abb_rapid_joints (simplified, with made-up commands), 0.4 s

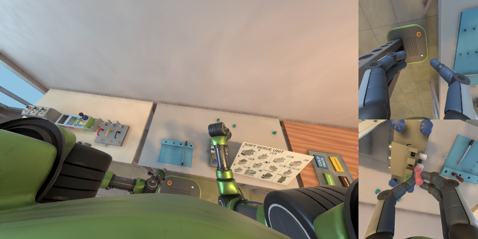R joints -14 -8 114 -40 -98 -105, 423 -204 232, 0 0 -100, -36 93 0, 6, tips 0 -13 145, 12 13 147, -12 9 146. L joints -91 -45 110 -45 -62 -83, 148 148 78, 0 0 -100, 97 -26 0, 48, tips 0 34 146, 12 -32 147, -12 -32 146. Torso joints 838. Base. Camera 98 12 1022, 50 8 -86, 16 -99 0
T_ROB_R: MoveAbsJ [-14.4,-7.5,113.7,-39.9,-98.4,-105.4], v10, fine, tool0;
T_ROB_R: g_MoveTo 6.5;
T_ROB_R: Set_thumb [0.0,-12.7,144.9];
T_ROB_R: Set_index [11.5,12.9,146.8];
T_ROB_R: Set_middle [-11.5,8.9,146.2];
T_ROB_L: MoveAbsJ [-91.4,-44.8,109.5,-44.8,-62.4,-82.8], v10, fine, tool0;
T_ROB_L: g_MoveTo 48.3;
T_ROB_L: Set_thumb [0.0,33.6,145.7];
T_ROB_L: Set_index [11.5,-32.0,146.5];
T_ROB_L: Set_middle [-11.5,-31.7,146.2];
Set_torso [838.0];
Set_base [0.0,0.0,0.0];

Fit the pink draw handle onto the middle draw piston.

T_ROB_R: MoveAbsJ [-12.1,-6.8,113.3,-38.0,-97.0,-109.6], v30, fine, tool0;
T_ROB_R: g_MoveTo 0.0;
T_ROB_R: Set_thumb [0.0,-6.1,142.0];
T_ROB_R: Set_index [11.5,5.0,143.7];
T_ROB_R: Set_middle [-11.5,3.9,144.2];
T_ROB_L: MoveAbsJ [-91.5,-44.8,109.5,-44.8,-62.5,-82.7], v10, fine, tool0;
T_ROB_L: g_MoveTo 48.8;
T_ROB_L: Set_thumb [0.0,34.0,145.5];
T_ROB_L: Set_index [11.5,-32.7,146.4];
T_ROB_L: Set_middle [-11.5,-31.8,146.1];
Set_base [0.0,0.1,0.0];
